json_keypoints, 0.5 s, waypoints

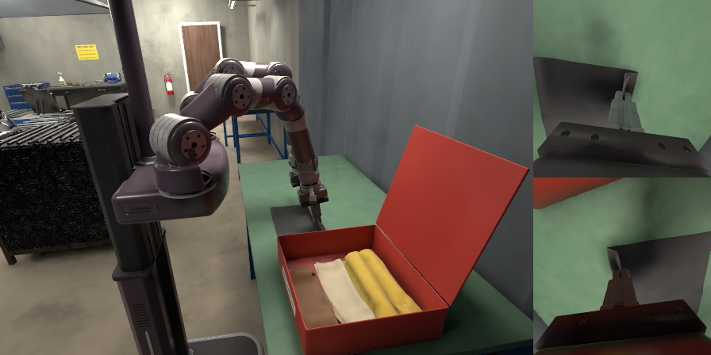R 448 69 56, 18 0 -98, -98 1 -18, 3. L 449 238 55, 17 2 -98, 99 0 17, 3. Base. Camera 177 -837 631, 10 91 -40, 99 -12 -4
{"right": {"points": [426.3, 69.9, 174.0, 458.9, 69.3, 57.9, 436.6, 69.5, 53.9]}, "left": {"points": [428.3, 236.1, 173.3, 460.0, 238.4, 57.1, 437.7, 238.5, 53.2]}, "base": [0.0, 0.0, 0.000]}

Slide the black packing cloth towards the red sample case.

{"right": {"points": [382.4, 69.9, 141.2, 433.8, 69.6, 32.3, 414.8, 69.7, 25.2]}, "left": {"points": [384.2, 233.3, 141.7, 435.2, 238.3, 32.8, 416.4, 238.4, 25.8]}}
